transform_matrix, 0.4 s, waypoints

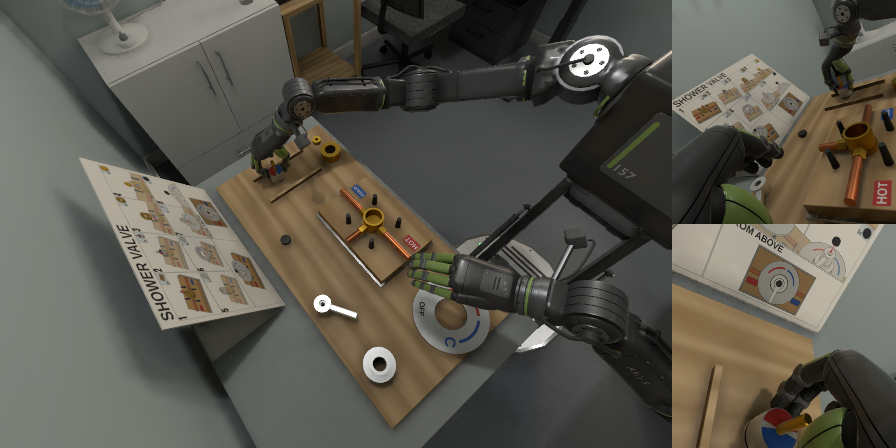R 573 -599 50, 0 0 -100, 94 -35 0, 33, tips 15 22 125, 24 70 125, 6 69 125, -10 40 66, -21 39 60. L 463 -114 149, 8 -44 -89, -56 72 -41, 96, tips 15 12 123, 21 -106 124, 4 -106 125, -13 -107 122, -28 -104 102. Camera 707 -55 720, -22 -41 -88, -81 58 -7
right matrix: 0.347 0.938 -0.003 0.573 0.938 -0.347 0.001 -0.599 0.000 -0.003 -1.000 0.050; gripper: 0.033; thumb: 0.015 0.022 0.125; index: 0.024 0.070 0.125; middle: 0.006 0.069 0.125; ring: -0.010 0.040 0.066; little: -0.021 0.039 0.060
left matrix: -0.825 -0.559 0.081 0.463 -0.533 0.722 -0.440 -0.114 0.188 -0.407 -0.894 0.149; gripper: 0.096; thumb: 0.015 0.012 0.123; index: 0.021 -0.106 0.124; middle: 0.004 -0.106 0.125; ring: -0.013 -0.107 0.122; little: -0.028 -0.104 0.102

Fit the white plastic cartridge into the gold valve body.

right matrix: 0.299 0.954 -0.006 0.571 0.954 -0.299 0.003 -0.592 0.001 -0.006 -1.000 0.080; gripper: 0.015; thumb: 0.017 0.044 0.119; index: 0.022 0.059 0.123; middle: 0.006 0.060 0.122; ring: -0.010 0.040 0.061; little: -0.020 0.039 0.056
left matrix: -0.825 -0.559 0.081 0.463 -0.533 0.722 -0.441 -0.114 0.188 -0.407 -0.894 0.149
